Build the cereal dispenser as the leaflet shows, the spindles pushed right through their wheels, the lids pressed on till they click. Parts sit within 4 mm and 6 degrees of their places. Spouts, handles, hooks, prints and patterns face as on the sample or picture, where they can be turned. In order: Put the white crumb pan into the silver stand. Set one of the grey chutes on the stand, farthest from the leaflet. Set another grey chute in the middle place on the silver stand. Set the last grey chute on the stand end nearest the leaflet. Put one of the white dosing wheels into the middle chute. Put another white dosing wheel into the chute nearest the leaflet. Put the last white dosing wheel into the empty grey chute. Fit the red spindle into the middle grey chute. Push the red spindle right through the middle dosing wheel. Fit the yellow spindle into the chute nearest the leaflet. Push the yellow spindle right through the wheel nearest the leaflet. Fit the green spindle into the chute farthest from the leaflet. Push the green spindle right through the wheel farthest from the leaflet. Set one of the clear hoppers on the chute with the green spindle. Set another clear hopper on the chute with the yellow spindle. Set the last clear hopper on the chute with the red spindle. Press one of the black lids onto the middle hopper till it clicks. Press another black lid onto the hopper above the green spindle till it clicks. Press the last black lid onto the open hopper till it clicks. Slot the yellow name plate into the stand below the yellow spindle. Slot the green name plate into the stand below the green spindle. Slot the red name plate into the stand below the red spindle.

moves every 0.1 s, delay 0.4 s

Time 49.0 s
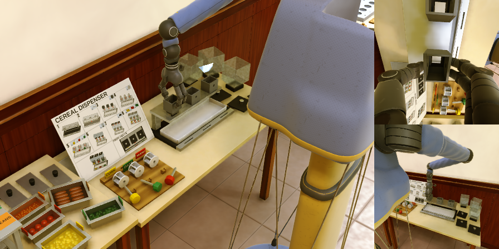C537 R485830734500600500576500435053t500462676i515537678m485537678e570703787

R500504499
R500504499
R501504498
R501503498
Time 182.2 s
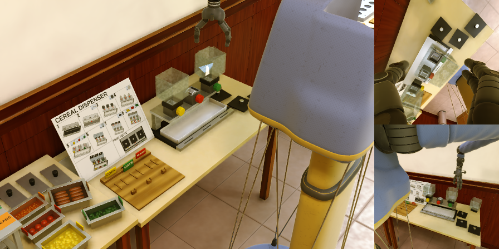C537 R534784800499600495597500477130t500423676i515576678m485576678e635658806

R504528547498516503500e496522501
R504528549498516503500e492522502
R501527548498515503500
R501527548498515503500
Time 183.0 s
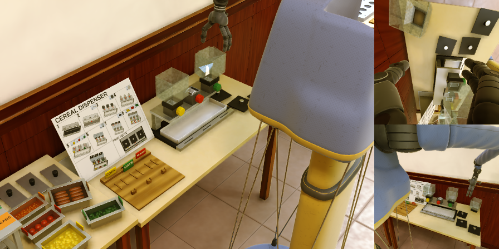C537 R539810841489598486576499435130t500423676i515576678m485576678e636674807

R497525535500510503500
R498523522501507502500
R498514509501504501500
R498503501
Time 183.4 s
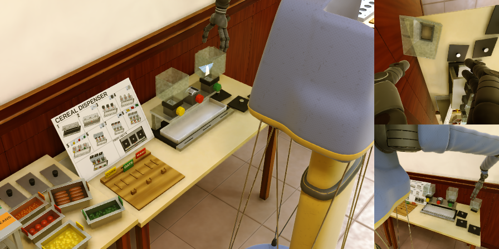C537 R539820859483597485563499422130t500423676i515576678m485576678e627686806

R499497498
hold
hold
hold
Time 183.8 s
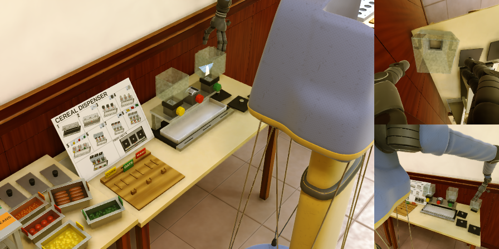C537 R539832873478597486552499415130t500423676i515576678m485576678e618696804

hold
R499498498
hold
hold
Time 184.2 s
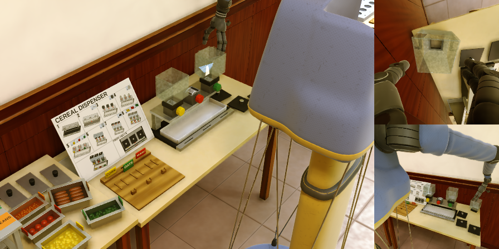C537 R538832873478597486552500414130t500423676i515576678m485576678e618696804

hold
R502510500t500507500i500496500m500496500
R502521502
R502527500i500496500m500496500
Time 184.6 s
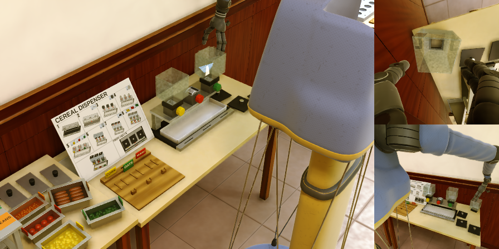C537 R538832873478597487552500414130t500423676i515576678m485576678e617696804

R501524500i500496500m500496500
R502516499i500496500m500496500
R501508497t500501500i500496500m500495500
Rt500502500i500496500m500495500
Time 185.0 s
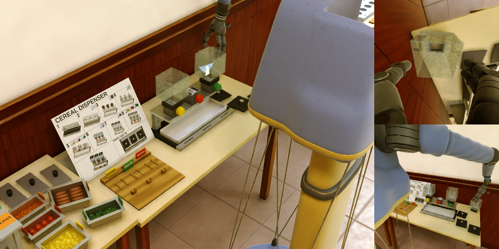C537 R538838874478597486552500414121t500429676i515572678m485572678e614699803

R501499497t500503500i500496500m500495500
Rt500503500i500495500m500495500
Rt500503500i500495500m500495500
Rt500503500i500495500m500495500
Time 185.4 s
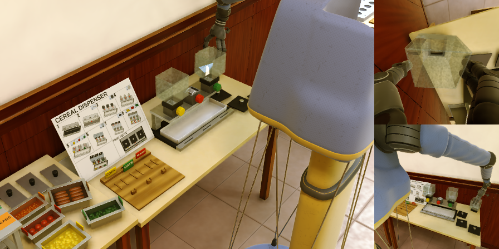C537 R538845875478597486552500414116t500430676i515569678m485569678e611705801

Rt500499500i500499500m500499500
Rt500505501i500496500m500496500
Rt500512501i500492500m500491500
Rt500517501i500488501m500488501
hold
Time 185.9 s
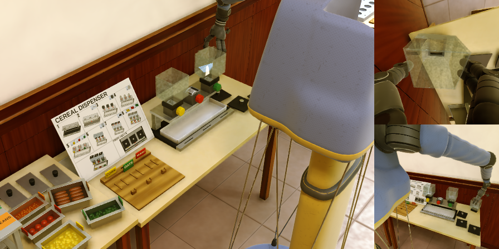C537 R538845875478597487552500414109t500432676i515563678m485563678e611706801

R502498498t500517500i500486500m500485500
hold
R502498497
Rm500486500
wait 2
R501488498
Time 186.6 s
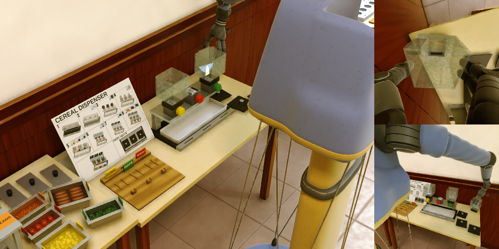C537 R538845875478597487552500414106t500434677i515563678m485563678e611706801

R501476497
R500460495
R499449491
R497443486
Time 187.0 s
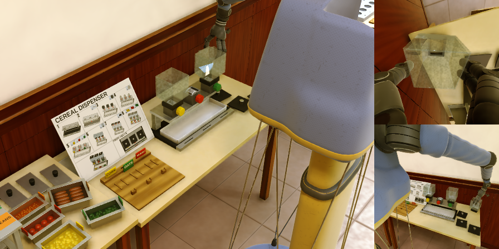C537 R539845875478597487552500414106t500434677i515562678m485562678e611705801

R497443481e519468506
R495445477e518468503
R494447474
R492449471499499500500
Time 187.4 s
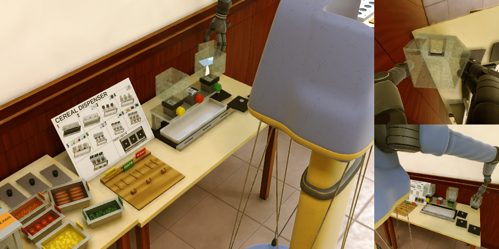C537 R538831873478597487552501414106t500434677i515562678m485562678e620695805

R492452468499498500500
R491453465499498500500
R490453463499497500500
R490455461499497500500e507481499
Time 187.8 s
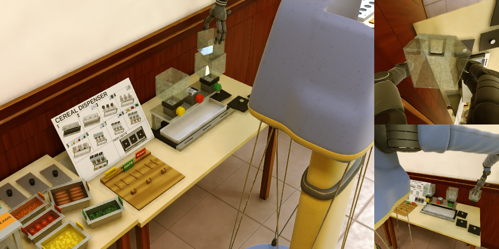C537 R536809865478597488551501414106t500434677i515562678m485562678e632680807

R490458460499497499500
R489459459499496499500
R489460458499496500500
R488459457499496500500
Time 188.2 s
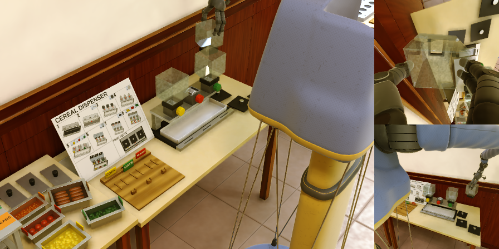C537 R533790851478597487554501416106t500434677i515562678m485562678e642671807

R489461456499496500500
R488462456499496500500e496485499
R488463455499496499500e496486499
R487464454499496499500e493486499
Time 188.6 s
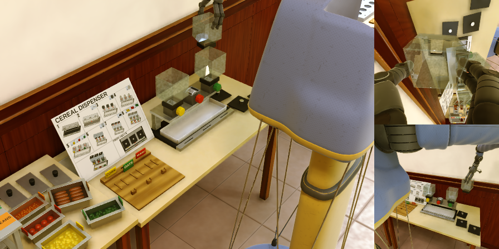C537 R529773835478597486558501418106t500434677i515562678m485562678e646664806

R487466452499496500500e493489499
R487469451499496500500e491489499
R487473449499496500500e488489499
R486479447499496500500e485490499
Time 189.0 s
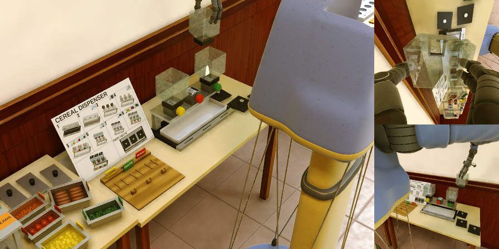C537 R524758818479597485562501421106t500434677i515562678m485562678e647657806

R485485446499496500500
R486496447499496500500
R487506451499496500500
R489520456499496500500
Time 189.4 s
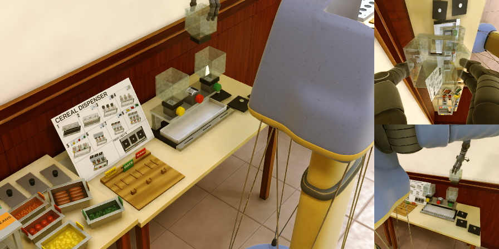C537 R519746798480597484566501425106t500434677i515562678m485562678e645652805

R491532462499496500500e481514502
R494543470499497500500e482520502
R494549477500497500500e484523503
R496552483500497501500e487526503
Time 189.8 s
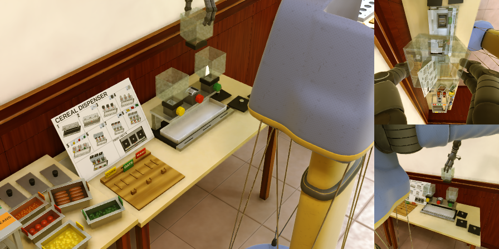C537 R514744776481597483570501428106t500434677i515562678m485562678e637650805

R498554488500497501500e489528502
R500553492500497501500e493528502
R500550495500498500500
R501542497500498500500
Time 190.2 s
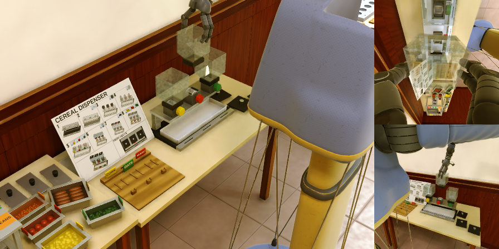C537 R510758765482597482573500431106t500434677i515562678m485562678e628657806

R500530498
R501516498
R501506498
R500500499
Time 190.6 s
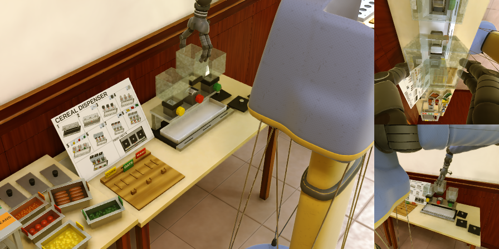C537 R509784760483597481576500435106t500434677i515562678m485562678e623668806

R500500499
hold
hold
R500498498
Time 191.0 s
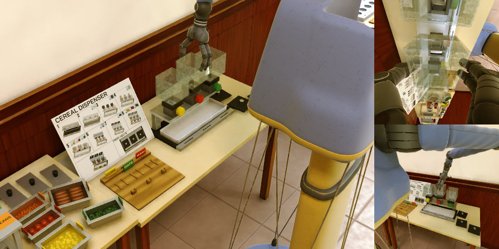C537 R509793760483597480577500436106t500434677i515562678m485562678e621673806

hold
hold
R500500499
R500501500
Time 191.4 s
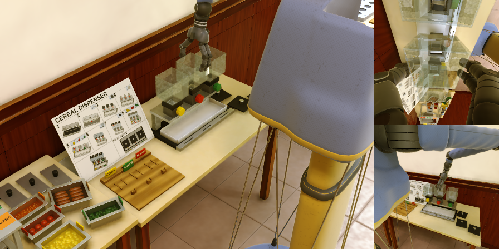C537 R509793760483597481577500436106t500434677i515562678m485562678e621673806

R500502500
R499502500
R499502500499500500500
R500502500
R501503499
R501504499
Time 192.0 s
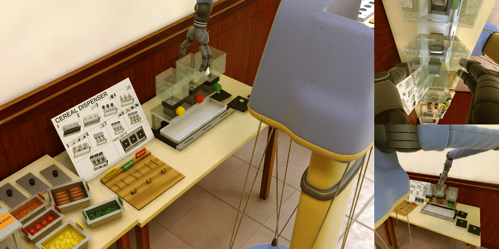C537 R509794761483597481577500436106t500434677i515562678m485562678e621674806

R500504499
R500503498
R500503498
R500503498
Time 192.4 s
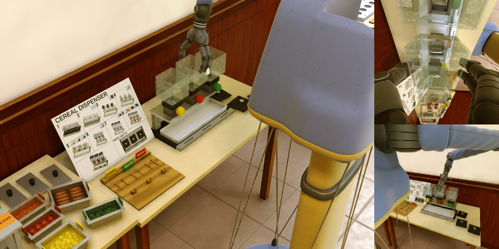C537 R509796761483596479577500436106t500434677i515562678m485562678e621675806

R500502499
hold
hold
hold
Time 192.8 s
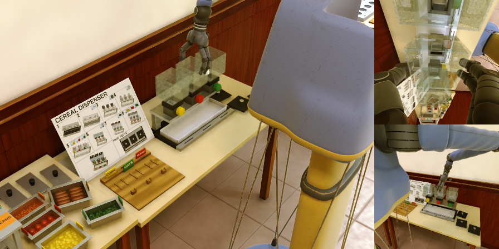C537 R509798761483596480577500436106t500434677i515562678m485562678e621676806

Rt500508500i500493500m500493500
R500498498t500501500i500500501m500500501
R500495498t500499500i500502500m500502500
R500491498t500498500i500503500m500503500e500494501
R500485498t500496500i500503500m500503500
R500479498t500492500i500508500m500508500
R500478499i500508500m500508500
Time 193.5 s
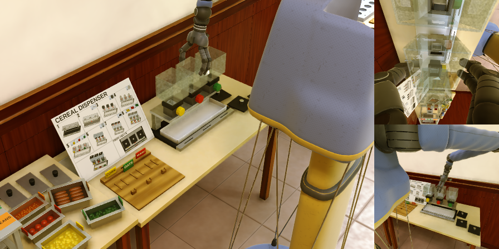C537 R509799761483596480577500436106t500434676i515562678m485562678e621677806

R500480499t500496500
R500487498
hold
hold
